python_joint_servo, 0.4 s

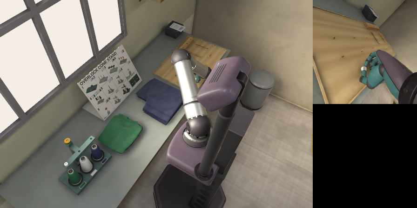R joints 43 65 -39 93 -57 -35 73, 305 -543 19, 4 -6 -100, 56 -82 7, 5, tips 18 32 107, 19 60 108, 6 44 70, -10 40 62, -21 39 56. Torso joints 712. Base. Camera -122 676 1363, 32 -51 -79, -84 -54 1
arm.servo_j([0.746, 1.142, -0.674, 1.616, -0.994, -0.606, 1.271])
arm.gripper.move(0.005)
arm.move_thumb(0.018, 0.032, 0.107)
arm.move_index(0.019, 0.060, 0.108)
arm.move_middle(0.006, 0.044, 0.070)
arm.move_ring(-0.010, 0.040, 0.062)
arm.move_little(-0.021, 0.039, 0.056)
torso.move(0.712)
base.move(0.000, 0.000, 0.000)

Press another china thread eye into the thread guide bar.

arm.servo_j([0.675, 0.939, -0.702, 1.763, -1.143, -0.602, 1.303])
arm.gripper.move(0.000)
arm.move_thumb(0.018, 0.039, 0.103)
arm.move_index(0.020, 0.051, 0.103)
arm.move_middle(0.006, 0.044, 0.065)
arm.move_ring(-0.010, 0.041, 0.058)
arm.move_little(-0.021, 0.040, 0.053)
